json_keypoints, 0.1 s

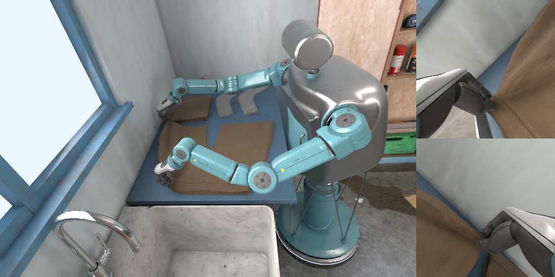R 729 -367 925, 9 -2 -100, 98 -19 9, 0, tips 17 35 125, 21 48 125, 4 47 125. L 719 80 906, 8 -1 -100, -97 25 -8, 1, tips 16 -32 125, 21 -48 125, 3 -48 126. Base. Camera 512 797 1634, 1 -79 -61, -98 12 -17
{"right": {"points": [718.2, -364.7, 1044.9, 719.2, -364.7, 924.5, 738.8, -368.5, 926.3], "thumb": [16.7, 34.6, 124.6], "index": [21.4, 48.2, 125.0], "middle": [4.4, 46.9, 124.5]}, "left": {"points": [710.0, 81.3, 1025.6, 708.8, 82.2, 905.1, 729.4, 76.9, 906.7], "thumb": [15.6, -32.0, 125.4], "index": [21.3, -48.1, 125.0], "middle": [3.0, -48.4, 125.7]}, "base": [0.0, 0.0, 0.000]}

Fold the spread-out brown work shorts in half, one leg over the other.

{"right": {"points": [706.3, -361.4, 1060.7, 711.4, -362.7, 940.4, 730.9, -366.5, 942.9], "thumb": [20.7, 74.5, 103.5], "index": [17.3, 21.9, 109.8], "middle": [5.3, 34.4, 116.8]}, "left": {"points": [701.7, 84.3, 1035.2, 704.3, 84.0, 914.9, 723.6, 79.0, 917.0], "thumb": [20.5, -77.5, 102.3], "index": [17.3, -21.7, 109.8], "middle": [5.8, -34.1, 117.2]}, "base": [-0.1, 0.0, 0.000]}
